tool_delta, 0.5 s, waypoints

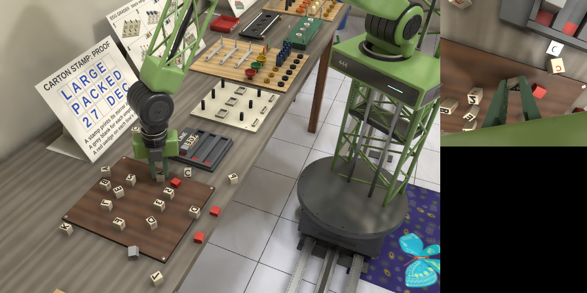R -164 773 795, 0 100 0, 99 0 12, 22. Base. Camera 1611, 0 64 77, 100 0 0

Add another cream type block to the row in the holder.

R500500488500500500489 B500500500
